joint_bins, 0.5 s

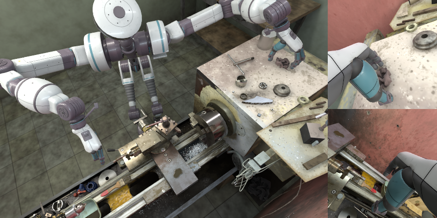R joints -20 122 62 117 -101 60 -140, 722 -233 477, 6 -14 -99, 94 35 1, 61, tips 21 2 153, 21 113 155, 9 54 93. L joints 85 106 -28 101 78 -87 44, 514 756 607, 0 0 -100, -69 -72 0, 86, tips 22 -5 153, 30 -111 155, 6 -111 154. Torso joints 354. Camera 1152 65 1342, -57 6 -82, 21 98 -8

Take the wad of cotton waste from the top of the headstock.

128 128 128 128 128 128 128 163 128 123 128 128 133 128 128 128 128 130 130 121 130 129 134 130 185 128 128 128 128 128 128 128 128 128 128
